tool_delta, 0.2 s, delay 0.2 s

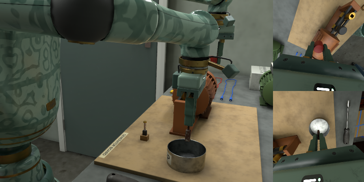R 132 253 592, 0 100 1, -38 1 -93, 9. L 260 160 886, -1 100 0, -100 -1 7, 29. Base. Camera 383, 0 29 96, 100 -1 0

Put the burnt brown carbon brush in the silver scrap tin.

R501503503499501501491 L500500500500500500471 B500500500
